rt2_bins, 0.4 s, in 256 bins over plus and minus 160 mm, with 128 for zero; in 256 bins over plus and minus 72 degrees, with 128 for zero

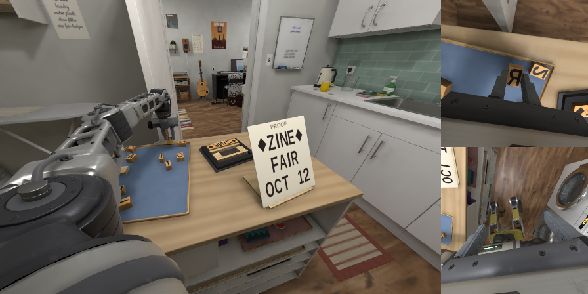R 300 -163 430, 0 0 -100, 0 -100 0, 110. L 387 710 68, 8 11 -99, 81 -58 0, 27. Base. Head 45 32. Camera 103 64 415, 60 60 -52, 71 -71 0

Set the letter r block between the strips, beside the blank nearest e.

0 128 128 128 128 128 128 0 171 49 136 128 128 141 207 128 128 128 128 128
